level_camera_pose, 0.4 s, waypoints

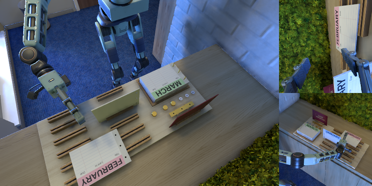R -204 511 179, 63 33 -71, -28 94 19, 82. Base. Camera 687, 2 87 49, 100 -3 0
R449628295563533429472594519082 B500500500

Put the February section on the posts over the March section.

R455644293571516432488599511082
